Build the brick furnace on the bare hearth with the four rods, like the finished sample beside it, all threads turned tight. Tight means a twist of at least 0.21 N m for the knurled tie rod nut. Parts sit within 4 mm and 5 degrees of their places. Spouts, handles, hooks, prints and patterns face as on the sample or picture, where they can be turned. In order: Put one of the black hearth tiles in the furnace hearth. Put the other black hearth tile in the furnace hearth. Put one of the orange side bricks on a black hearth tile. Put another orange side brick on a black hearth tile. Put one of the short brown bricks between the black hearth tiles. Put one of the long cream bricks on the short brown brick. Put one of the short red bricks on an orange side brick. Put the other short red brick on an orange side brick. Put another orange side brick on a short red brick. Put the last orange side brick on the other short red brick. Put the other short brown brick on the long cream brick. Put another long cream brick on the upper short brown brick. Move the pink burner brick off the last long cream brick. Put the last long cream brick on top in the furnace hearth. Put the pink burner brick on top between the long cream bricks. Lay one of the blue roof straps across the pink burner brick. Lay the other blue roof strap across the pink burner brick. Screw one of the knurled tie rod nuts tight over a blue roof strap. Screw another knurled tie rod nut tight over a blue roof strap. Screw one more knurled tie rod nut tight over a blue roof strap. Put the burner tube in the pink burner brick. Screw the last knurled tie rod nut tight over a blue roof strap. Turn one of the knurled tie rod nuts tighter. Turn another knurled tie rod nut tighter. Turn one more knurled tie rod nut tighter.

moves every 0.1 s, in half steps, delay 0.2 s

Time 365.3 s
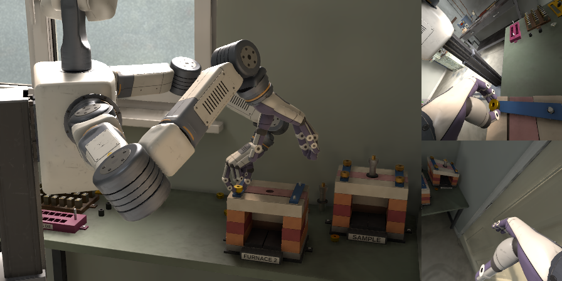C517 R537601551500600500596500526096t515488623i521606624m504606625r487607622l472604602e470591485 L523672685500600498599500517020t516471624i523436625m507436625r490457556l478458551e482597722

L500498500503558499500
L500498500503528499500
hold
Lt497484495
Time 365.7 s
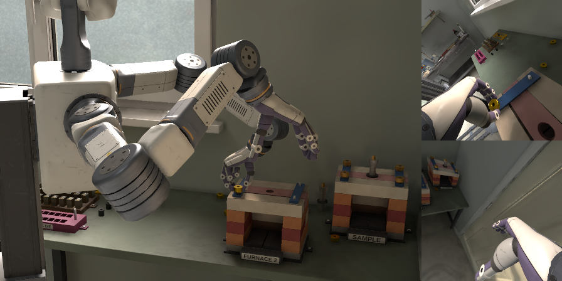C517 R537601551500600500596500526096t515488623i521606624m504606625r487607622l472604602e470591485 L523672685499600499591500459020t516471624i523436625m507436625r490457556l478458551e486594717

hold
Lt498485496
Lt499493498i499503499m500503499
L498498499500496500500t501500500i500499500m500501500
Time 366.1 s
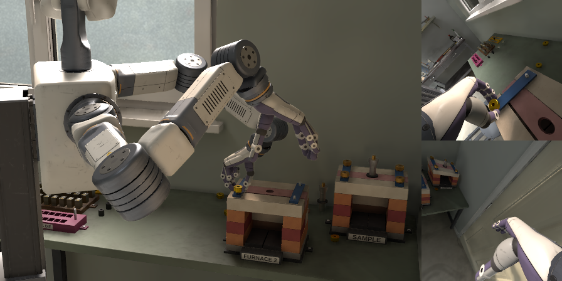C517 R537601551500600500596500526096t515488623i521606624m504606625r487607622l472604602e470591485 L523672685499600500589500454020t515471624i523436625m507436625r490457556l478458551e486593716

L498498499500482500500t501502500i500498500m500498500
L500500500500462500500t501503500i500497500m500497500
L500500500501436498500t500502500e489508517
L499500502501410498500
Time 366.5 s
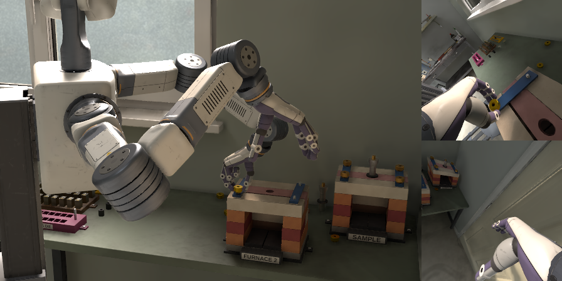C517 R537601551500600500596500526096t515488623i521606624m504606625r487607622l472604602e470591485 L523672685499600500591500458024t516473624i524434625m507435626r490457556l478458551e486594716

L499500502500392500500m500498500r500501504l500502502e473516542
L499502502497386501500l501503503
L502500501498388499500r500501503l501502505e452508562
L499500502500388500500r500503504
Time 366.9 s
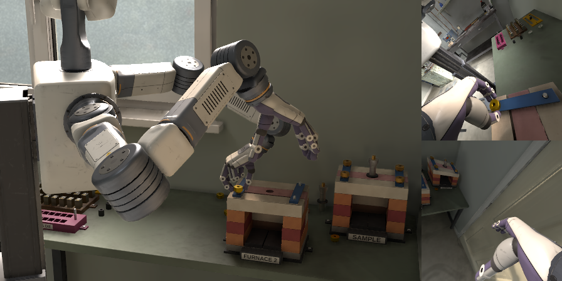C517 R537601551500600500596500526096t515488623i521606624m504606625r487607622l472604602e470591485 L523672685500600500599500513028t516475624i524432625m507432626r490457557l478459552e483597721

L500500500500386500500r500502504l500500503e435492570
L498500499498386499500
L499500502499386497500r500500502l500500502
L497500501499386497500r500500502e421482563
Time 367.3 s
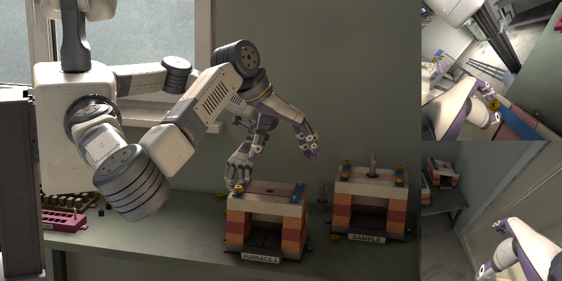C517 R537601551500600500596500526096t515488623i521606624m504606625r487607622l472604602e470591485 L523672685500600501561500579029t516475624i524432625m507431626r490460562l479461557e472598734

L500498500498392499500r500500502l500500502
L499498497498400499500e444462535
L499500497499412497500
L499500497499432497500
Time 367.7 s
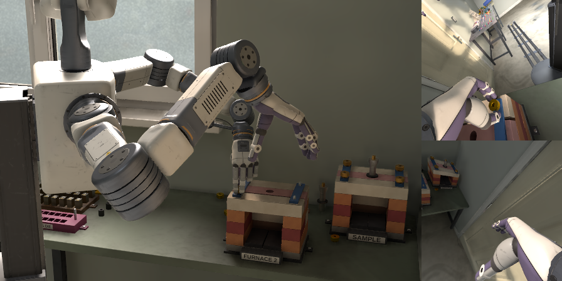C517 R537601551500600500596500526096t515488623i521606624m504606625r487607622l472604602e470591485 L523672685499600501488499599029t516475624i524432625m507431626r490460565l478461559e457594746

L498500499498450499500e494452498
L500500500500460500500
L500500500500464500500
L500498500500464500500e516448479
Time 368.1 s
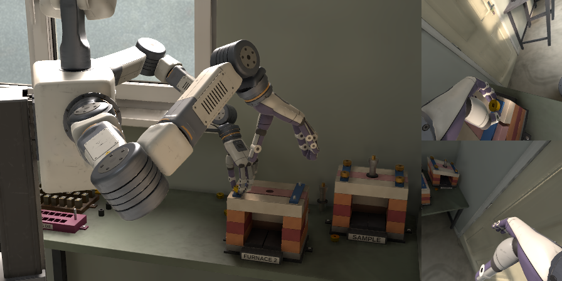C517 R537601551500600500596500526096t515488623i521606624m504606625r487607622l472604602e470591484 L523672685500600500442500582029t516475624i524432625m507431626r490460565l478461559e452585748

L498500499499462502500e508468488
L497500498499458502500e490510508
L498500499500454500500e474554526
L503500502501450498500e472576527
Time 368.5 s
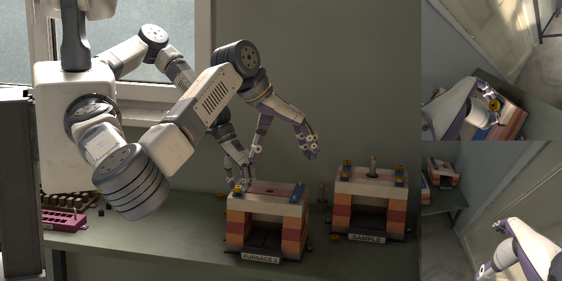C517 R537601551500600500596500526096t515488623i521606624m504606625r487607622l472604602e470591485 L523672685500600500424500565029t516475624i524432625m507431626r490460565l478461559e454576745

L504500505501450498500e476574522
L503500502500440500500
L500500500500420500500
L501498498500400500500e541540477
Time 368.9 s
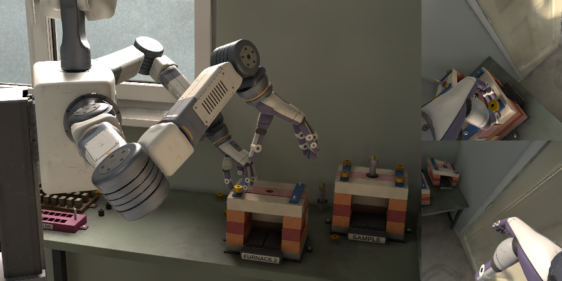C517 R537601551500600500596500526096t515488623i521606624m504606625r487607622l472604602e470591485 L523672685500600500409500541029t516475624i524432625m507431626r490460565l478461559e450588750

L501498498500390500500
L504500498500386500500e582524448
L501502498502386501500
L501502498502386501500
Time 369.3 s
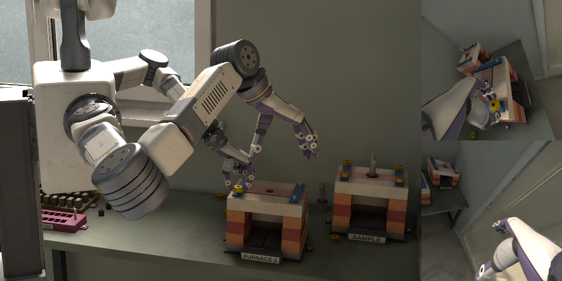C517 R537601551500600500596500526096t515488623i521606624m504606625r487607622l472604602e470591485 L523672685500600499403500475029t516475624i524432625m507431626r490460565l478461559e456596747

L498500499502386501500e572536430
L498502499502386501500e568518430
L498502499501386503500e566482428
L499502497501398503500e556460436
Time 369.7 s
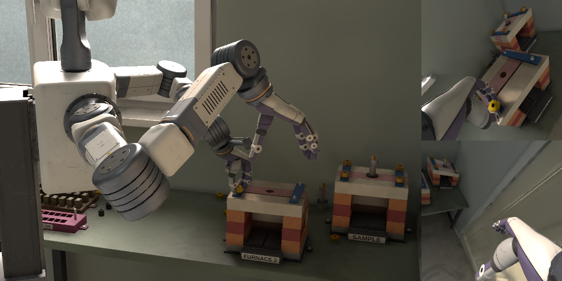C517 R537601551500600500596500526096t515488623i521606624m504606625r487607622l472604602e470591485 L523672685501600499449500414029t516475624i524432625m507431626r490460565l478461559e471603735

L501498498502422501500e543448449
L500500500502450501500e527460465
L500500500499476502500
hold
